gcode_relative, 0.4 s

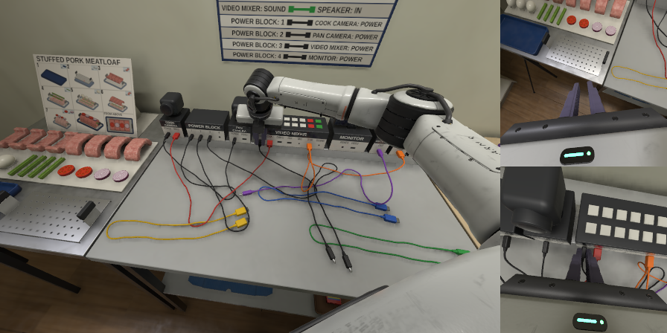R 656 -270 74, 35 -19 -92, -49 -87 0, 11. L 452 359 166, 50 0 -87, 0 -100 0, 20. Base. Head -22 45. Camera 146 -30 506, 66 -26 -71, -37 -93 0

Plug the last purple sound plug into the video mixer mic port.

T1 G91 G1 X-1.0 Y0.7 Z1.5 A0.0 B0.0 C0.0 S25.8
M100 (base) -0.3 0.1 0.0
